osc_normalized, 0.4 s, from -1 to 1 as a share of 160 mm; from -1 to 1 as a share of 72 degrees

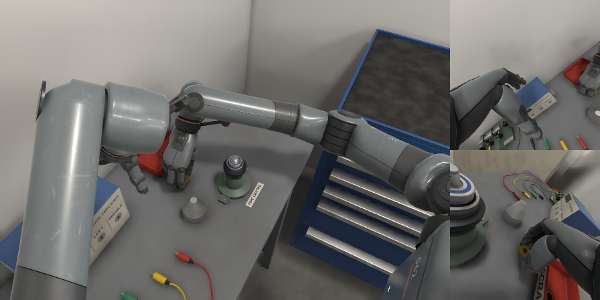R 633 -164 867, 1 0 -100, -12 99 0, 20, tips 16 31 122, 25 67 124, 6 68 124, -13 40 63. L 605 41 1149, 0 0 -100, -100 0 0, 96, tips 17 13 122, 29 -106 123, 6 -107 125, -18 -107 121. Base. Camera 264 247 1633, 33 -55 -77, -85 -53 1

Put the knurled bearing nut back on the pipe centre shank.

[-0.002, -0.002, 0.017, 0.000, 0.000, 0.000, 0.90, -0.010, -0.046, 0.045, 0.002, 0.029, 0.019, 0.000, 0.025, 0.020, 0.000, 0.003, -0.020, 0.000, 0.000, 0.000, 0.000, 0.000, 0.000, -1.00, 0.000, 0.000, 0.000, 0.000, 0.000, 0.000, 0.000, 0.000, 0.000, 0.000, 0.000, 0.000, 0.000, 0.000, 0.000]
